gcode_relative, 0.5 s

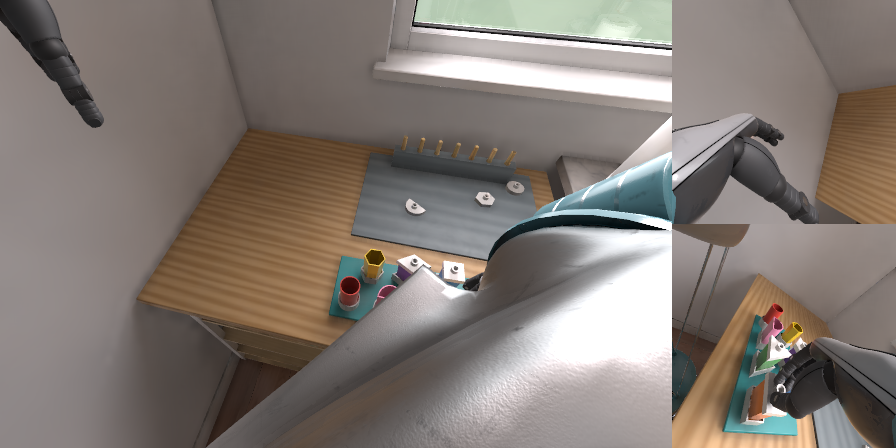R 57 -385 114, 2 4 -100, 97 24 2, 10, tips 14 35 123, 21 59 125, 3 61 125. L 472 -27 499, 0 0 -100, -100 0 0, 96, tips 15 12 123, 21 -106 124, 4 -106 125. Base. Head -40 54. Camera 81 -47 659, 45 -38 -81, -64 -77 0

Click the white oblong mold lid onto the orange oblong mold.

T1 G91 G1 X7.2 Y-14.3 Z14.2 A0.0 B0.0 C-2.5 S19.7
T1 M100 (thumb) -0.1 -4.0 -0.2
T1 M100 (index) 0.0 3.3 0.0
T1 M100 (middle) 0.0 1.5 0.0
